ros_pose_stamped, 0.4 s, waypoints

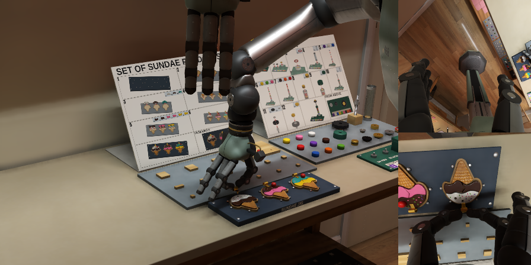R 382 -387 44, 4 4 -100, 77 64 5, 6, tips 0 -13 129, 23 91 138, 0 11 131, -23 91 138. L 449 185 507, 0 0 -100, 0 -100 0, 126, tips 0 76 145, 23 -74 147, 0 -74 147, -23 -74 147. Base. Camera 434 1120 765, 3 -93 -36, -100 -4 4
right_pose: {position: {x: 0.3823, y: -0.3871, z: 0.0438}, orientation: {x: 0.424, y: 0.905, z: 0.024, w: 0.010}}
right_gripper: {position: 0.0062}
right_thumb: {thumb_x: 0.0000, thumb_y: -0.0131, thumb_z: 0.1285}
right_index: {index_x: 0.0230, index_y: 0.0906, index_z: 0.1382}
right_middle: {middle_x: 0.0000, middle_y: 0.0108, middle_z: 0.1311}
right_ring: {ring_x: -0.0230, ring_y: 0.0914, ring_z: 0.1381}
left_pose: {position: {x: 0.4490, y: 0.1853, z: 0.5071}, orientation: {x: -1.000, y: -0.001, z: 0.001, w: 0.001}}
left_gripper: {position: 0.1261}
left_thumb: {thumb_x: 0.0000, thumb_y: 0.0757, thumb_z: 0.1449}
left_index: {index_x: 0.0230, index_y: -0.0740, index_z: 0.1466}
left_middle: {middle_x: 0.0000, middle_y: -0.0740, middle_z: 0.1466}
left_ring: {ring_x: -0.0230, ring_y: -0.0740, ring_z: 0.1466}
base: {forward: 0.0000, left: 0.0000, turn_left: 0.000}

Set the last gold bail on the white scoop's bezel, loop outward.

right_pose: {position: {x: 0.3810, y: -0.3863, z: 0.0407}, orientation: {x: 0.426, y: 0.904, z: 0.025, w: 0.010}}
right_gripper: {position: 0.0023}
right_thumb: {thumb_x: 0.0000, thumb_y: -0.0118, thumb_z: 0.1272}
right_index: {index_x: 0.0230, index_y: 0.0904, index_z: 0.1383}
right_middle: {middle_x: 0.0000, middle_y: 0.0086, middle_z: 0.1302}
right_ring: {ring_x: -0.0230, ring_y: 0.0913, ring_z: 0.1382}
left_pose: {position: {x: 0.4490, y: 0.1855, z: 0.5071}, orientation: {x: -1.000, y: -0.001, z: 0.002, w: 0.000}}
base: {forward: 0.0001, left: 0.0000, turn_left: 0.001}
